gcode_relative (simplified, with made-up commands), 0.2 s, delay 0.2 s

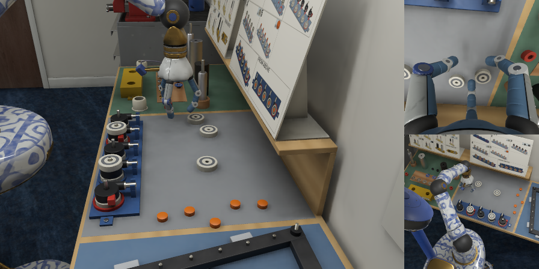R 538 175 62, 0 -2 -100, 44 90 -2, 59, tips 0 -37 146, 32 19 146, -32 19 146. Base. Camera 490 -719 479, 12 86 -49, 99 -13 1

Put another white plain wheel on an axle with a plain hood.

G91 G1 X16.2 Y11.2 Z-5.8 A0.0 B-0.1 C-0.3 S59.0
